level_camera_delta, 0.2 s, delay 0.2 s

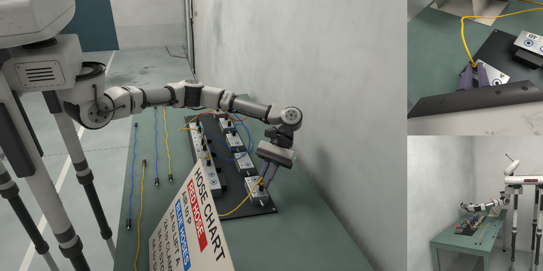R 169 572 604, -46 63 -63, -81 0 59, 13. Base. Camera 648, -1 55 84, 100 2 0

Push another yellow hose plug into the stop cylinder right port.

R500511500501500500487 B500500500
